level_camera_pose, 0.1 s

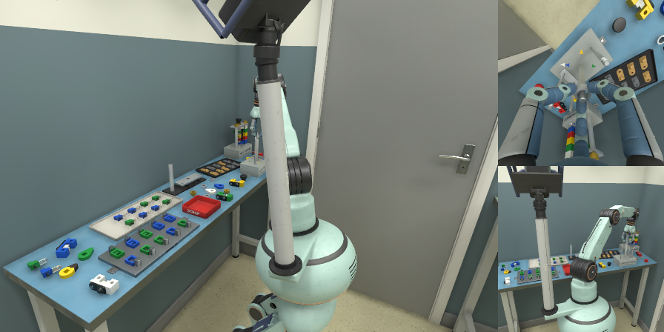R 58 389 1473, -2 100 0, -99 -2 16, 21, tips 0 -16 145, 17 10 146, -16 10 146. Base. Camera 597, 1 36 93, 100 -3 0
R514597618498600500401498516021t500500500i500500500m500500500 B500500500

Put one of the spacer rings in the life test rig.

R514600618498600501401498516006t500507496i476494488m523494487
